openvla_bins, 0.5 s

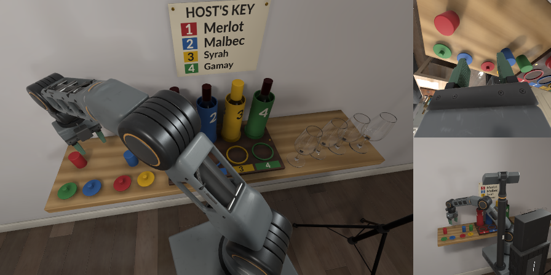R -358 16 596, 1 64 77, 71 -54 45, 54. Base. Camera 592, 0 -64 -77

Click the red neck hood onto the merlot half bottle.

66 147 146 128 119 117 148 128 128 128
